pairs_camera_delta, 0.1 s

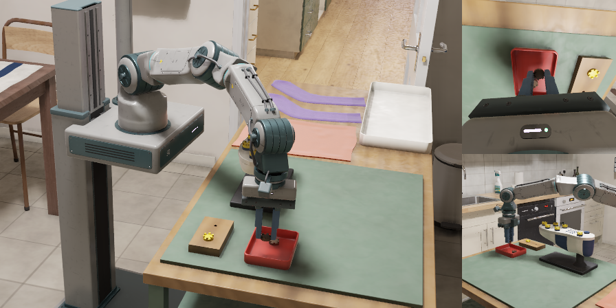R 76 168 1484, -4 92 40, -99 -8 7, 21. Base. Camera 1712, 4 -91 -41

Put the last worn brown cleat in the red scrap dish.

position x=+1 y=+3 z=+3 grip=-21 | base forward=+0 left=+0 turn_left=+0.0
